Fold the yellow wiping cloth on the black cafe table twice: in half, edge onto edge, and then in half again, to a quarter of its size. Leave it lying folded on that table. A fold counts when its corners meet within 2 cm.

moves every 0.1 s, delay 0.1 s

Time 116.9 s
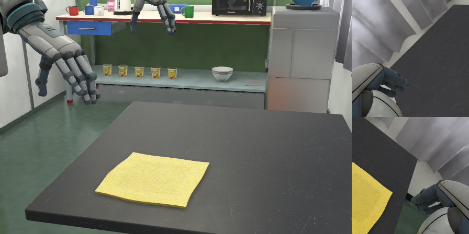C521 R449552429501600499595499468093t515490622i521603619m504605623r487605619l472601598e343483416 L481540540500600500405500532093t515510622i521397619m504395623r487394619l472398598e379464538

hold
Lm500501500
Li498500500m500515501r500508502l500502501
Li496500500m500539494r500536501l501519507
Li495500500m501557477r501558485l504543503
Lm502549466r503559464l508560482
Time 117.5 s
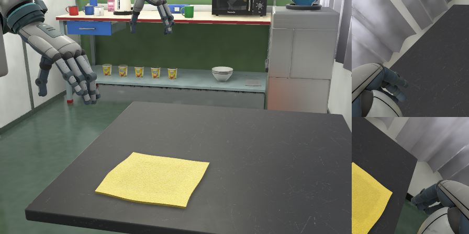C521 R449552429501600499595499468093t515490622i521603619m504605623r487605619l472601598e343483416 L481540540500600500405500532085t515510622i518397619m504424621r487419622l472411604e379464538

Lm502528471r504536463l509547467
Lm501510485r503514474
Lm501503494l503505488
Lm500501498r500501495l501501498
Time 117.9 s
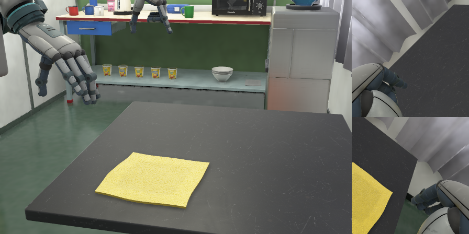C521 R449552429501600500595499468093t515490622i521603619m504605623r487605619l472601598e343483416 L481540540500600500405500532065t515510622i516397619m506463588r491468582l481467574e379464538

Rm500499500 Lr500501497l501501498
Ri498500500m500485501r500493502l500498501
Ri496500500m500461494r500464501l501481507 Ll501500498
Ri495500500m501443477r501442485l504457503
Rm502450466r503441464l509441481 Ll501500499
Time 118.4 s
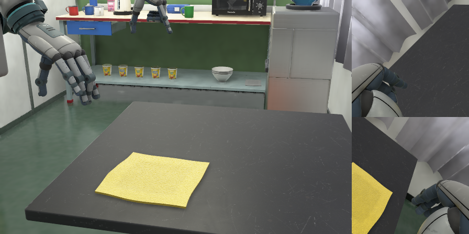C521 R449552429501600500595499468090t515490622i519603619m504587623r487592622l472596601e343483416 L481540540500600500405500532065t515510622i516397619m506464587r492469579l481468572e379464538

Rm502472471r504464462l509453467
Rm501490485r503485473
Rm501498494r501498490l503494489
Rt500501500i500499500r500499494l502499494
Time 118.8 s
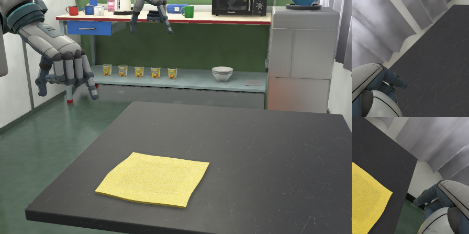C521 R449552429501600500595499467065t515490622i516603619m506537589r491533583l480534576e343483416 L481540540500600500405500532065t515510622i516397619m506464587r492469579l482468571e379464538

R508504504500500499500t500512500i499489503r500499497
R522509509499499498500t500512500i499490503
R534515514499499497500t500511500
R541519516499499496500t500505500i500497501m500499500
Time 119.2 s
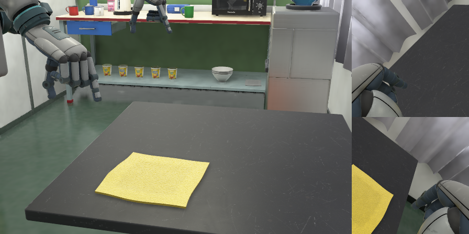C521 R455554432503600499595497468050t515501622i515594621m507537587r491531578l482533570e352482419 L481540540500600500405500532065t515510622i516397619m506464587r492469579l482468571e379464538

R543523518499499496500t501517500i501484502m500498497r500499496l501499498e543509517
R543525518498499495500t500505500i500493501m500500499r500500499l501500500e543513518
R541528517498499495500t501517498i501482501m500499497r500499497l501499498
R540532517499499495500t500493500i500507499m500501502r500500501l500500502
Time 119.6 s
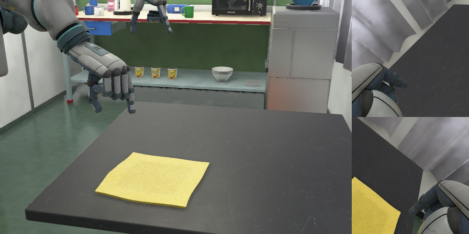C521 R471563438507600497595492469032t516512622i516583623m507535585r491531577l482532569e366486425 L481540540500600500405500532065t515510622i516397619m506464587r492469579l482468571e379464538

R535534514499499495500t499491500
R530536512498499495500t499489500
R523534509499499496500e525523515
R516530506499499496500e518521509
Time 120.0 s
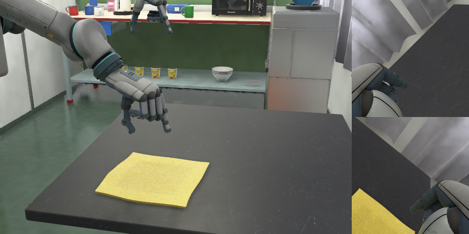C521 R487577445513599496595486471041t515506622i516589622m507536587r492531578l481532570e381495434 L481540540500600500405500532065t515510622i516397619m506464587r492469579l482468571e379464538

R510520503
hold
hold
R499500500
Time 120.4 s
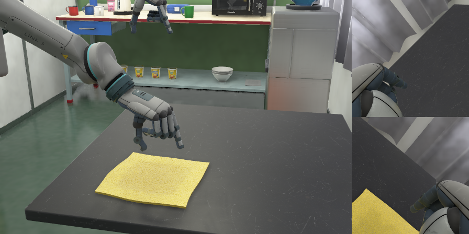C521 R492586447516599495595483472043t515505622i515590622m507536587r492531578l481532571e387501437 L481540540500600500405500532065t515510622i516397619m506464587r492469579l482468571e379464538

hold
hold
R501508500
R501522500
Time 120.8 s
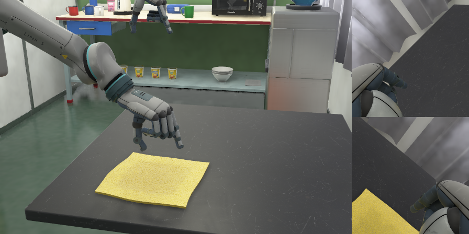C521 R492587447517598495594483472043t515505622i515590622m507536587r492531578l481532571e387501437 L481540540500600500405500532065t515510622i516397619m506464587r492469579l482468571e379464538

R500532500
R500533500
R500524500
R500513501
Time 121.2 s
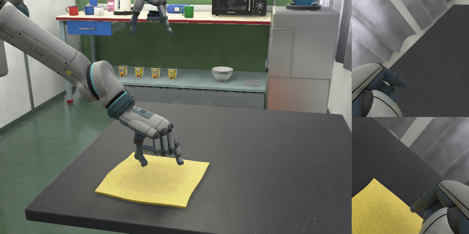C521 R492598447516599495595483472043t515505622i515590622m507536587r492531578l481532571e390507439 L481540540500600500405500532065t515510622i516397619m506464587r492469579l482468571e379464538

R501504500
hold
hold
R501503500
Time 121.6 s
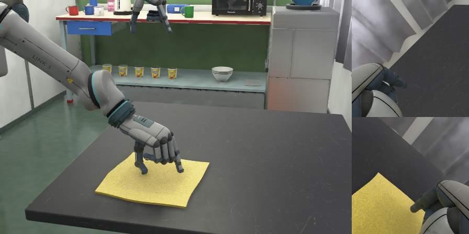C521 R492601447516599495595483472043t515505622i515590622m507536587r492531578l481532571e391509439 L481540540500600500405500532065t515510622i516397619m506464587r492469579l482468571e379464538

Rt501500500
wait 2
R497502501
R485502510
R473502518t501498501
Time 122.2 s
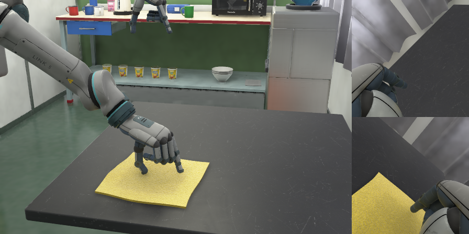C521 R491601447516599495595483472041t515507622i515590622m507536587r492531578l481532571e390507438 L481540540500600500405500532065t515510622i516397619m506464587r492469579l482468571e379464538

R466502523
R468502521t501495501
R481502513
Rt501494500
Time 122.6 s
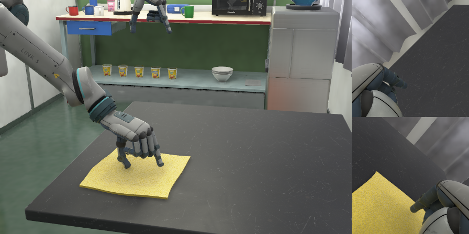C521 R479601455517598495594482472040t515508622i515590622m507536587r492531578l481532571e387503436 L481540540500600500405500532065t515510622i516397619m506464587r492469579l482468571e379464538

R499503501
Rt501494500
R499499499501499501500 L501501496t500493500i499506502
R501483491506499502500t502494499 L505507483499500501500t500488500i499511503
